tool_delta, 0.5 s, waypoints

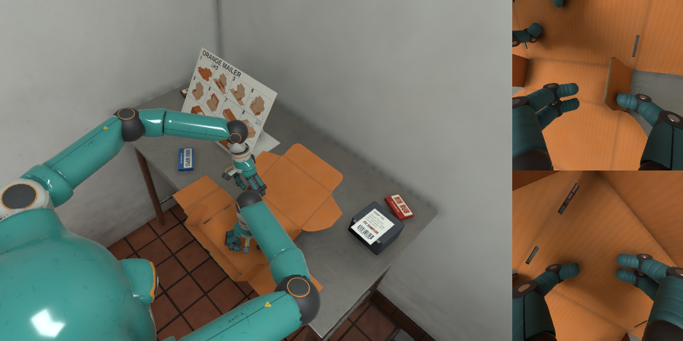R -6 969 546, 0 100 1, -100 -1 5, 47, tips 0 -32 130, 12 32 130, -12 32 130. L -4 902 710, 18 96 -20, -64 27 72, 49, tips 0 34 130, 12 -32 131, -12 -32 131. Base. Camera 972, 1 74 67, 100 -2 0

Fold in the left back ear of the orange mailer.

R501501514500501500505t500500502i500505504m500502502 L490476534490499501498t500499500i500500500m500500500
